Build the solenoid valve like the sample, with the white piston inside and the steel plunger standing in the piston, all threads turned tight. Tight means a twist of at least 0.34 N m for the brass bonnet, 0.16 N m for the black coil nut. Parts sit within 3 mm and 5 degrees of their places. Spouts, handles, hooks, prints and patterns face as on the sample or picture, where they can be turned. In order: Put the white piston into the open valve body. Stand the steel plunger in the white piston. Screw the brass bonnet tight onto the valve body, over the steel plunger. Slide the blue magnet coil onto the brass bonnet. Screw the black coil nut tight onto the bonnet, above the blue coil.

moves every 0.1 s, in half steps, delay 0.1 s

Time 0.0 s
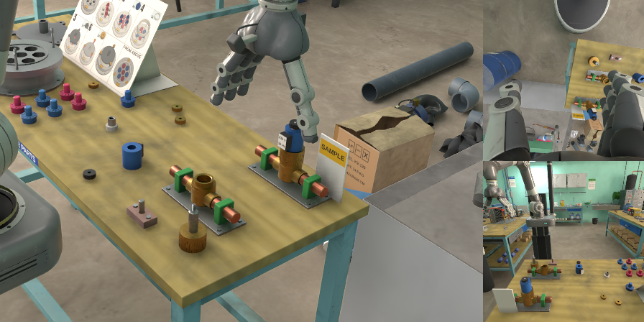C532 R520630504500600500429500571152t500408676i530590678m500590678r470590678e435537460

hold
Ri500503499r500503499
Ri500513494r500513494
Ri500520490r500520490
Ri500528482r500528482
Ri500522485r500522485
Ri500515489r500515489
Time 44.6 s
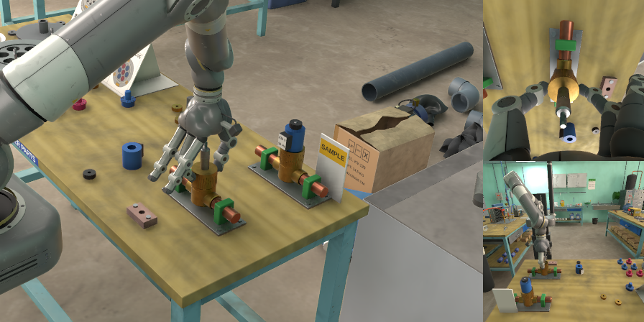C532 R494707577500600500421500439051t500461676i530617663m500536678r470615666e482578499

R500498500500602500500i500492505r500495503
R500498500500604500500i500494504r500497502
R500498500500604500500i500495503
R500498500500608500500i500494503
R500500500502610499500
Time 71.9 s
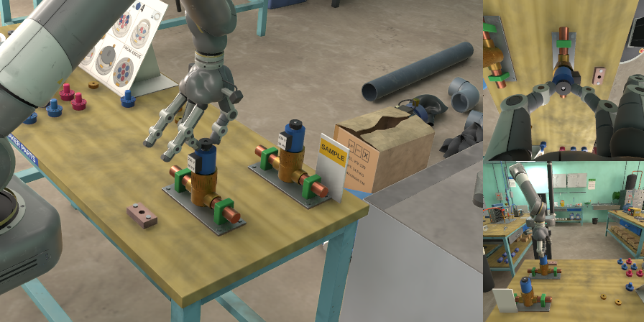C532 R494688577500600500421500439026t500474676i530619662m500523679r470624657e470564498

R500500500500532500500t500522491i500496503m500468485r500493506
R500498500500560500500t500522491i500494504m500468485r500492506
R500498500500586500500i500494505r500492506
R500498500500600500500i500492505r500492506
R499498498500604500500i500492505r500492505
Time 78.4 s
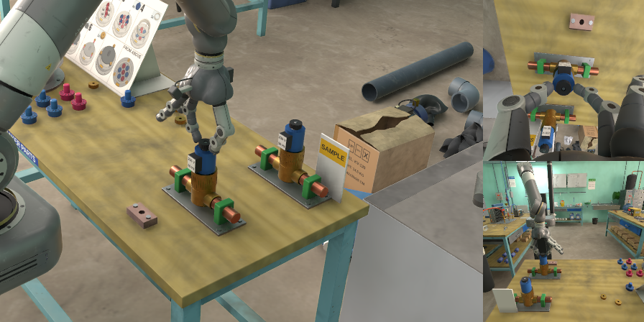C532 R494688577500600500426500567036t500469676i530622659m500529678r470625657e460560504

R502500499500396500500
R500500500500396500500
R500500500500396500500
R500500500500408500500
R500500500500430500500t500501500i500502498m500499500
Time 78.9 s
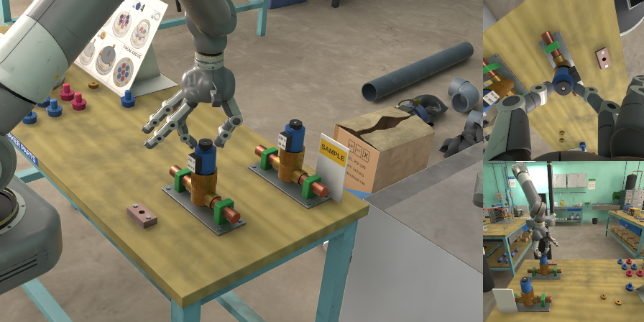C532 R494688577500600500404500472036t500469676i530622659m500529678r470625657e468563499

R500500500500456500500t500505500m500495500
R500500500500480500500
R500500500500494500500t500505500m500495500
Rt500505500m500495500
R500500500t500501500m500499500
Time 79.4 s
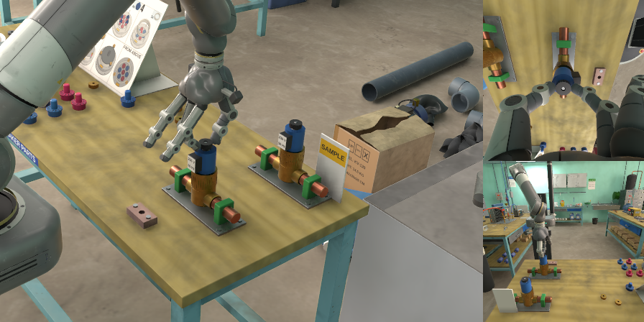C532 R494688577500600500421500439028t500473676i530621660m500524678r470625657e470564498

Rt500508497i500501499m500487495r500497503
Rt500516493i500498502m500475489r500494505
R500500500500514500500t500522491i500494505m500467485r500493506
R500498500500538500500i500492506r500492506
R500498500500566500500i500491506r500492506
R500498500500590500500i500493505r500492506
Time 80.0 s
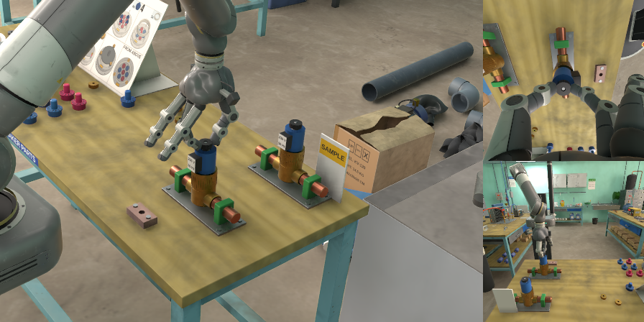C532 R494688577500600500413500450023t500476675i530616664m500522677r470618662e469564499

R500498500500602500500i500492505r500492505
R500498500500606500500i500492505r500492505
R500498500500606500500r500492505
R500498500500606500500i500495503r500492505
R500498500500606500500i500496502r500492505
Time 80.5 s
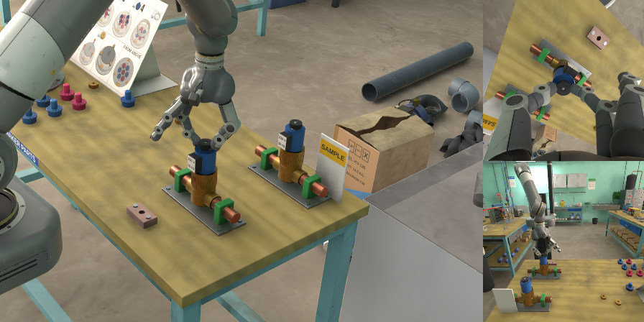C532 R494688577500600500409500541023t500476675i530604672m500522677r470606670e463561503

R500498500500606500500i500496502r500492504
R500498500499606498500
R500498500499608498500i500497501
R500498500500610500500r500497501
R500498497500610500500
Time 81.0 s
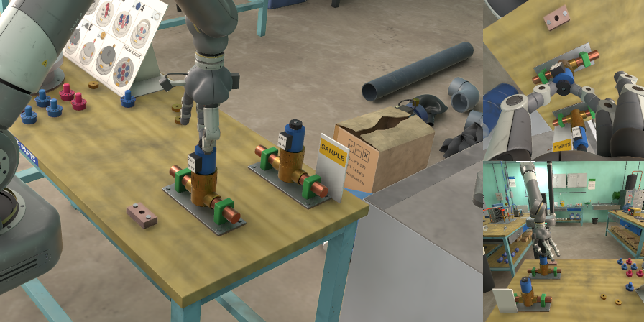C532 R494688577500600500488500599023t500476675i530599675m500522677r470596676e456560508

R499498498500610500500i500497501
R499498498499612498500
R500498497499612498500
R500498500500610500500
R499498498500610500500
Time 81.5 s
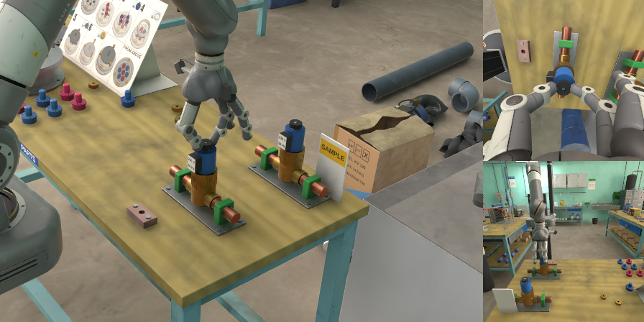C532 R494688577500600500581500558023t500476675i530595676m500522677r470594676e448559513

R499498498500612500500
R499498498500612500500
R499498498500610500500
R499498498500610500500
R499498498500612500500
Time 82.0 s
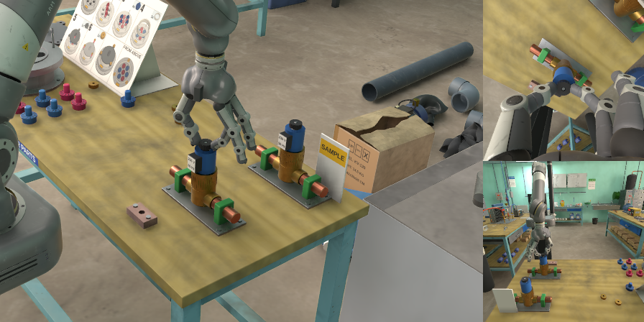C532 R494688577500600500590500457023t500476675i530595676m500522677r470594676e439560519

R500498500499612498500
R500498500499610498500
R499498498500610500500
R499498498500612500500
R500498500500612500500
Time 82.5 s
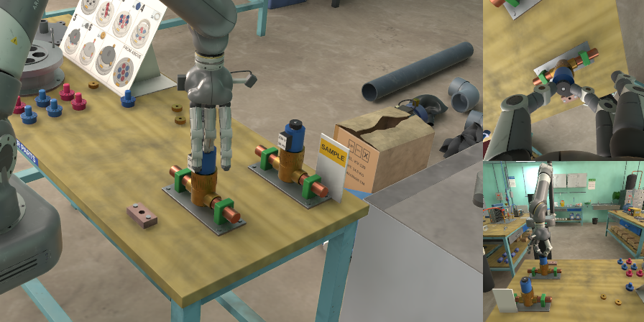C532 R494688577500600500506500400022t500476675i530595676m500522677r470594676e430563526

R500498500500610500500
R500498500500602500500t500514495m500479492
R500498500499582498500t500503499m500495499
R500498500499558498500t500499500m500501500
R500498500500528500500t500497500m500502500
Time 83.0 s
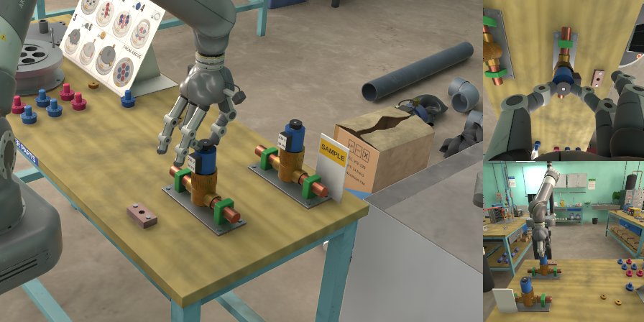C532 R494688577500600500421500439023t500476675i530595676m500522678r470594676e421569533

Rt500497500m500503500
Rt500496500m500503500
Rt500497500
R499500498500500500500i500511494m500502500r500511494
R500500497500494500500t500498500i500517491m500502500r500517491
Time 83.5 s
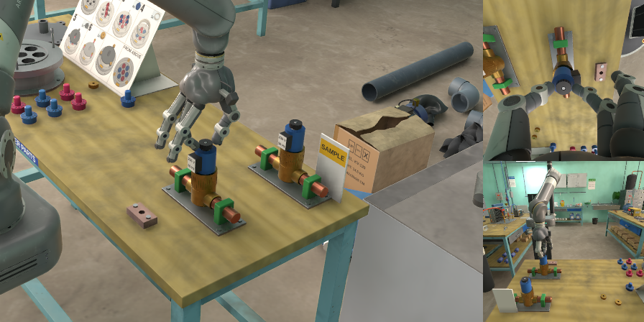C532 R494688577500600500414500449033t500471676i530595676m500527678r470594676e420570534

R502500499500472500500i500517490r500517491
R500500500500446500500i500516489r500519487
R500500500500416500500i500514490m500501500r500514490
R502500499500396500500r500511491
R500498500500390500500i500506495r500506495
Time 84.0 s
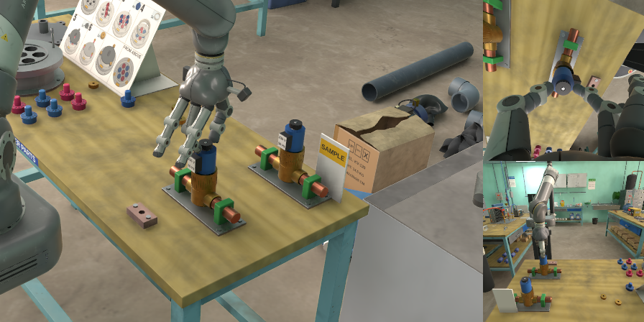C532 R494688577500600500450500414036t500469676i530621660m500529678r470620661e423567531

R500498500500390500500i500502498
R500498500501390502500i500502498
R500500500501390502500i500505496r500501499
R500500500500390500500
R500500500500390500500i500503497
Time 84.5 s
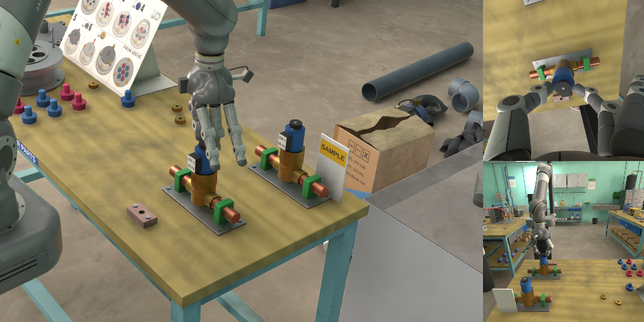C532 R494688577500600500551500414036t500469676i530624658m500529678r470624657e433562523

R500498500500390500500
R502500499500390500500
R499500498501390502500
R499500498500390503500
R500500500500390500500
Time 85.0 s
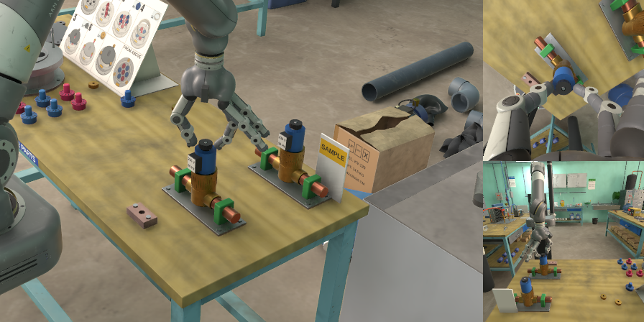C532 R494688577500600500600500503036t500469676i530625656m500529678r470624657e442560517

R500500500500390500500
R500498500500390500500
R502498499500390500500
R502500499500390500500
R500500500500390500500i500499501
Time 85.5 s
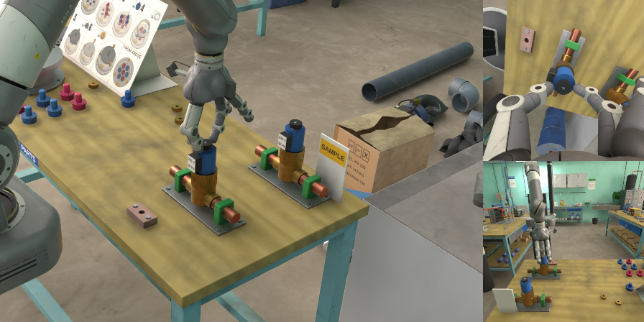C532 R494688577500600500546500589036t500469676i530625656m500529678r470624657e450559511

R500500500498390501500
R500500500498390501500
R500500500500390500500
R499500498500390500500
R499500498500394500500
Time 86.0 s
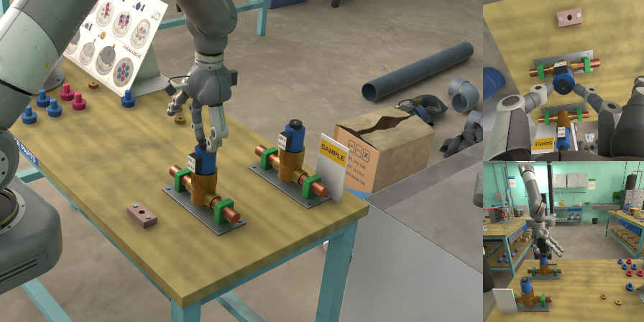C532 R494688577500600500445500583036t500469676i530624657m500529678r470624657e458560506

R500500500500396500500
R501500502500394500500
R500500500498394501500
R500500500498396501500
R501500502500398500500
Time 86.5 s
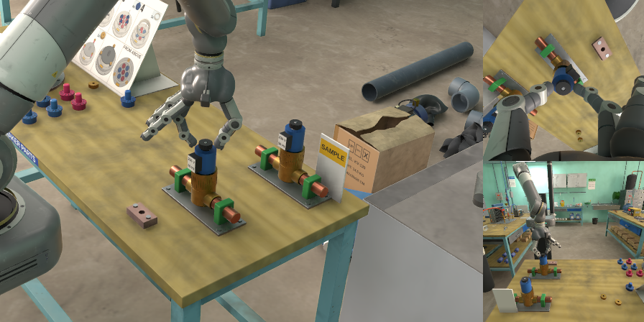C532 R494688577500600499400500496036t500469676i530624657m500529678r470624657e465562501

R500500500500414500500
R499500498500436500500
R500500500501464502500
R500500500501486502500t500503500m500496500
R500500500500496500500t500505500m500495500
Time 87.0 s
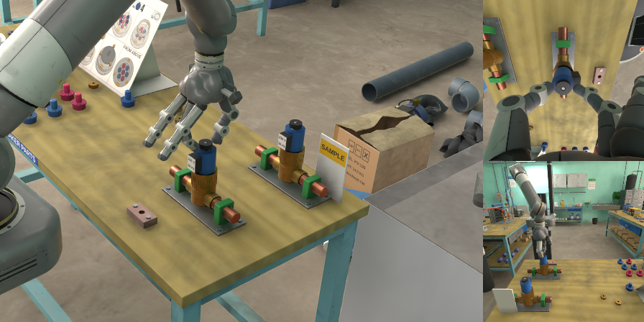C532 R494688577500600500420500440036t500469676i530624657m500529678r470624657e470564498

Rm500495500
Rt500504500m500495500
Rt500499500m500495500
Rt500502500m500496499
Rt500511497i500495504m500484494r500495504
R502500499500502500500t500519493i500493506m500473488r500493506
R502500499500522500500t500522491i500493506m500468485r500493506
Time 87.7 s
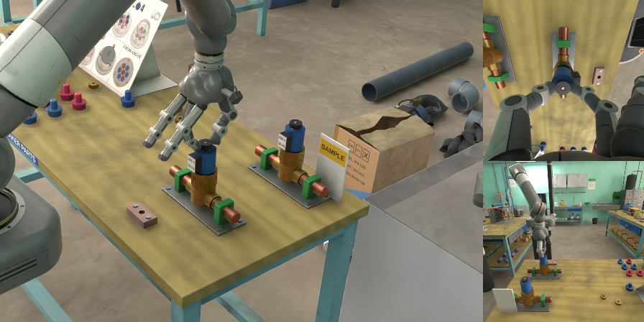C532 R494688577500600500421500439026t500473676i530624658m500523678r470624657e470564498

R500500500500548500500t500522491i500492506m500468485r500492506
R500498500500574500500t500521492i500492506r500492506
R500498500500594500500i500492506r500492506
R500500500500604500500i500492505r500492505
R500498500500606500500i500492505r500492505
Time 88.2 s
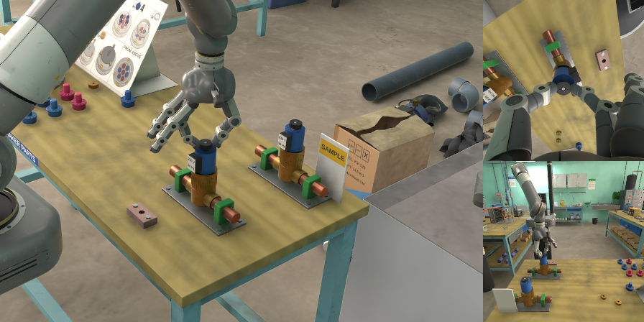C532 R494688577500600500401500488023t500476675i530612667m500522677r470612667e467563500

R500498500500606500500i500492505r500492505
R500498500500606500500i500492504m500468485r500492505
R502498499499606498500r500492504
R502500499499608498500
R500498500500608500500i500495502r500496502
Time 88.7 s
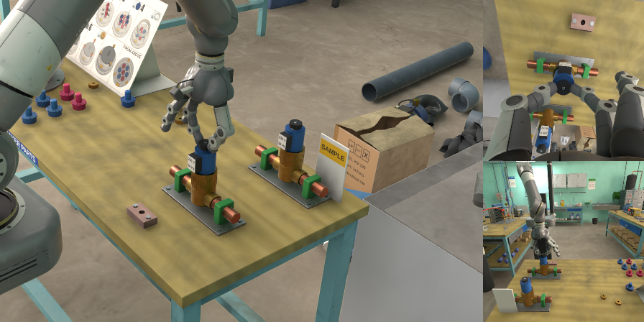C532 R494688577500600500438500578023t500476675i530600674m500522677r470600674e460560505

R499498498500610500500r500497501
R499500498500610500500
R499498498500610500500
R499498498500610500500
R500500500500610500500
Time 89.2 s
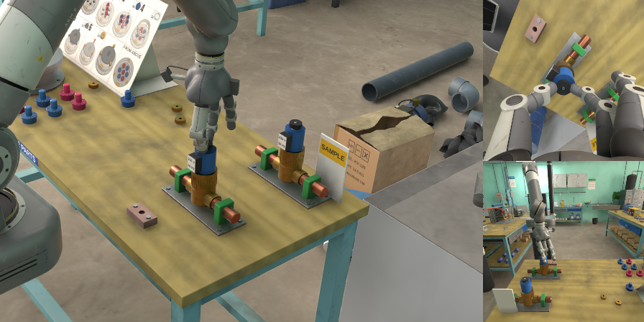C532 R494688577500600500537500593023t500476675i530595676m500522677r470595676e452559510

R500498500500610500500
R499498498500610500500
R499500498499610498500
R500500500499610498500
R500498500500610500500
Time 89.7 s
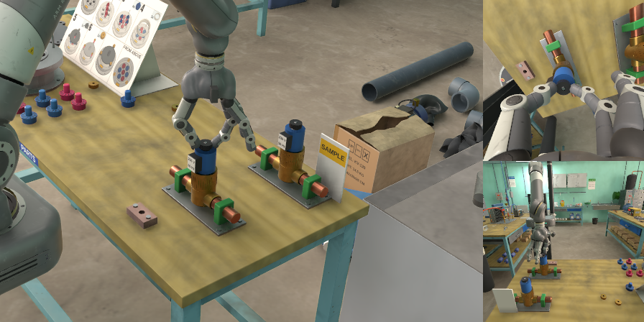C532 R494688577500600500599500513023t500476675i530595676m500522677r470595676e444559516

R499498498500612500500
R499500498500614500500
R500500500500616500500
R500498500500616500500
R500498500500616500500
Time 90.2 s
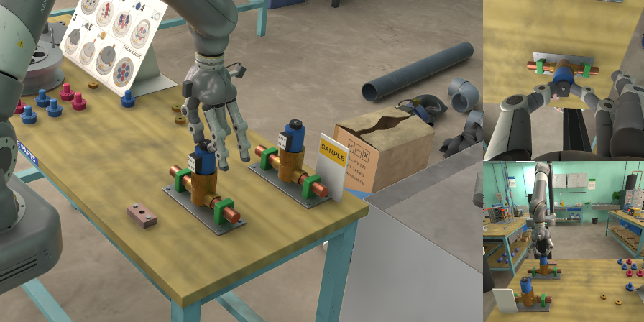C532 R494688577500600500558500419023t500476675i530595676m500522677r470595676e435562522

R499500498499616498500
R499500498499616498500
R500500500500616500500
R500498500500602500500
R500498500500582500500
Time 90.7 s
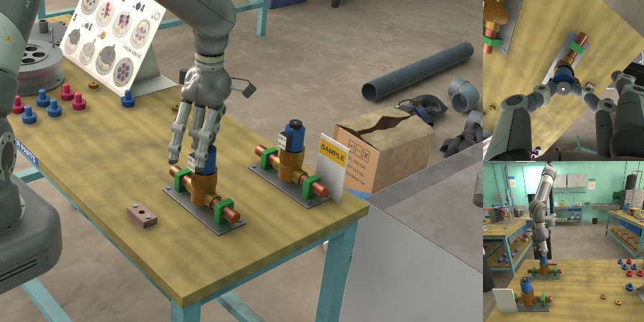C532 R494688577500600500452500412023t500476675i530595676m500522677r470595676e425567530

R500500500500562500500
R500500500500548500500
R500498500500530500500
hold
hold
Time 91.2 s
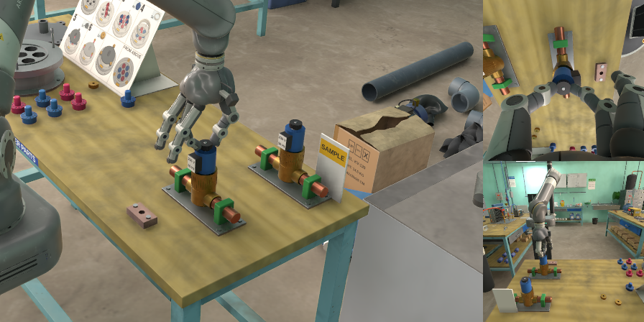C532 R494688577500600500414500450022t500476675i530595676m500522677r470595676e419570534

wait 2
Rt500513495m500478491
Rt500503499m500495499
Rt500499500m500501500
R500496500500502500500t500498500m500502500
R500484500t500497500m500503500
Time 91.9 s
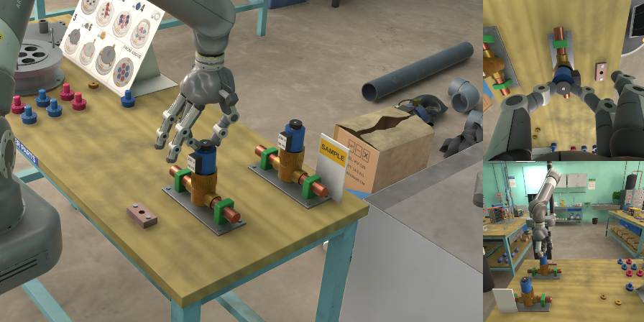C532 R494688577500600500414500450025t500475675i530595676m500523678r470595676e419570534

R500470497500504500500t500495500i500504498m500505500r500504498
R500450497t500491500i500515492m500509500r500515492
R500436500i500520488r500517491
R500430500i500520488r500516490
R500432500i500516489r500515490
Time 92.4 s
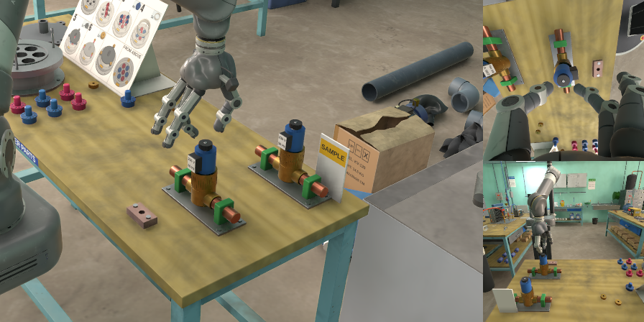C532 R494678577500600500413500451041t500467675i530607670m500531678r470606670e418566530

R500448500i500510492r500513490
R500466500i500505495
R500484500i500503497r500504496
Rr500505496
Rr500505496
